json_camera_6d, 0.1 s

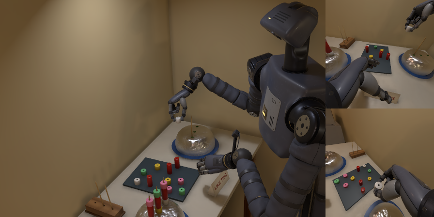R 70 46 1732, 8 99 8, -100 8 0, 9, tips 15 29 124, 15 63 125, 6 43 69, -10 41 61, -21 40 56. L 217 236 1593, 13 33 93, 99 -1 -13, 96, tips 15 12 123, 21 -106 124, 4 -106 125, -13 -107 122, -28 -104 102. Camera 1907, -7 -88 -48
{"right": {"position": [0.070, 0.046, 1.732], "rotation": [0.005, 0.077, -0.997, -0.997, 0.079, 0.001], "gripper": 0.009, "thumb": [0.015, 0.029, 0.124], "index": [0.015, 0.063, 0.125], "middle": [0.006, 0.043, 0.069], "ring": [-0.010, 0.041, 0.061], "little": [-0.021, 0.040, 0.056]}, "left": {"position": [0.217, 0.236, 1.593], "rotation": [0.032, -0.943, 0.332, 0.992, -0.012, -0.129], "gripper": 0.096, "thumb": [0.015, 0.012, 0.123], "index": [0.021, -0.106, 0.124], "middle": [0.004, -0.106, 0.125], "ring": [-0.013, -0.107, 0.122], "little": [-0.028, -0.104, 0.102]}}

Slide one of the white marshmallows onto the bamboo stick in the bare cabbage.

{"right": {"position": [0.098, 0.007, 1.750], "rotation": [0.006, 0.075, -0.997, -0.997, 0.083, 0.000], "gripper": 0.000, "thumb": [0.016, 0.033, 0.123], "index": [0.015, 0.059, 0.124], "middle": [0.006, 0.043, 0.070], "ring": [-0.010, 0.041, 0.061], "little": [-0.021, 0.039, 0.056]}, "left": {"position": [0.217, 0.236, 1.593], "rotation": [0.031, -0.943, 0.333, 0.992, -0.013, -0.129], "gripper": 0.096, "thumb": [0.015, 0.012, 0.123], "index": [0.021, -0.106, 0.124], "middle": [0.004, -0.106, 0.125], "ring": [-0.013, -0.107, 0.122], "little": [-0.028, -0.104, 0.102]}}
